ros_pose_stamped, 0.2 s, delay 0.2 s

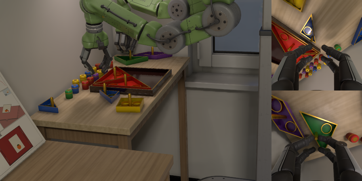R 585 -332 791, 0 0 -100, 34 94 0, 9, tips 19 -14 145, 18 11 144, -18 11 143, -18 -11 143. L 516 132 853, 11 -14 -98, 78 62 0, 24, tips 18 20 147, 18 -20 147, -18 -20 147, -18 20 147. Base. Camera -202 1566 1340, 35 -87 -34, -94 -35 -6
right_pose: {position: {x: 0.5845, y: -0.3321, z: 0.7912}, orientation: {x: 0.174, y: 0.985, z: 0.002, w: 0.002}}
right_gripper: {position: 0.0086}
right_thumb: {thumb_x: 0.0187, thumb_y: -0.0135, thumb_z: 0.1445}
right_index: {index_x: 0.0184, index_y: 0.0110, index_z: 0.1440}
right_middle: {middle_x: -0.0184, middle_y: 0.0109, middle_z: 0.1435}
right_ring: {ring_x: -0.0184, ring_y: -0.0109, ring_z: 0.1435}
left_pose: {position: {x: 0.5164, y: 0.1322, z: 0.8533}, orientation: {x: 0.434, y: 0.897, z: -0.039, w: 0.080}}
left_gripper: {position: 0.0240}
left_thumb: {thumb_x: 0.0184, thumb_y: 0.0200, thumb_z: 0.1466}
left_index: {index_x: 0.0184, index_y: -0.0199, index_z: 0.1466}
left_middle: {middle_x: -0.0184, middle_y: -0.0198, middle_z: 0.1467}
left_ring: {ring_x: -0.0184, ring_y: 0.0199, ring_z: 0.1467}
base: {forward: 0.0000, left: 0.0000, turn_left: 0.000}

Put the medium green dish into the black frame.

right_pose: {position: {x: 0.5840, y: -0.3319, z: 0.7870}, orientation: {x: 0.174, y: 0.985, z: 0.002, w: 0.001}}
right_gripper: {position: 0.0216}
right_thumb: {thumb_x: 0.0187, thumb_y: -0.0175, thumb_z: 0.1465}
right_index: {index_x: 0.0184, index_y: 0.0207, index_z: 0.1479}
right_middle: {middle_x: -0.0184, middle_y: 0.0169, middle_z: 0.1464}
right_ring: {ring_x: -0.0184, ring_y: -0.0169, ring_z: 0.1464}
left_pose: {position: {x: 0.5164, y: 0.1323, z: 0.8537}, orientation: {x: 0.434, y: 0.897, z: -0.039, w: 0.080}}
left_thumb: {thumb_x: 0.0183, thumb_y: 0.0206, thumb_z: 0.1466}
left_index: {index_x: 0.0184, index_y: -0.0198, index_z: 0.1467}
left_middle: {middle_x: -0.0184, middle_y: -0.0193, middle_z: 0.1467}
left_ring: {ring_x: -0.0184, ring_y: 0.0194, ring_z: 0.1467}
base: {forward: 0.0000, left: 0.0001, turn_left: 0.000}
